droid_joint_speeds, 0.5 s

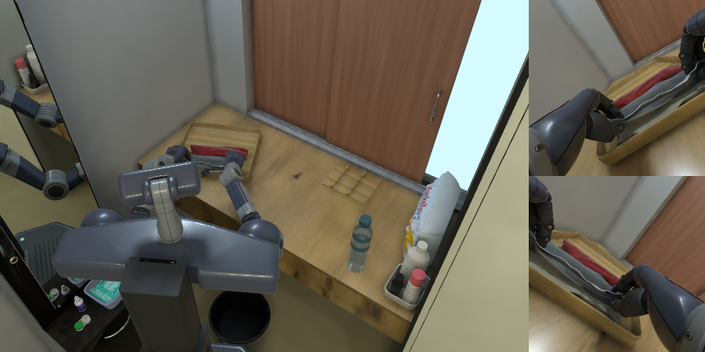R joints -7 46 -28 50 -16 -35 45, 739 -12 848, 45 9 -89, 89 3 45, 3, tips 16 40 124, 21 58 126, 4 56 125, -12 56 121, -28 58 110. L joints 10 43 -12 52 33 -35 -21, 750 176 851, 41 -18 -89, -89 15 -44, 3, tips 14 -38 124, 22 -55 125, 4 -58 126, -13 -55 122, -28 -58 109. Torso joints 553. Base. Camera -647 -309 2235, 69 8 -72, 10 -100 -1

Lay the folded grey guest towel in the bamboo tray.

[0.05, 0.01, 0.00, 0.00, 0.08, 0.01, -0.08, 0.79, 0.000, -0.018, -0.001, 0.000, 0.015, -0.002, 0.000, 0.016, 0.000, 0.000, 0.021, 0.000, 0.001, 0.019, 0.000, 0.03, 0.06, 0.00, -0.08, 0.07, 0.00, -0.07, 0.79, 0.001, 0.018, 0.000, -0.002, -0.019, -0.001, 0.000, -0.014, -0.001, 0.000, -0.019, -0.001, 0.000, -0.017, 0.000, 0.000, 0.000, 0.000, 0.000]
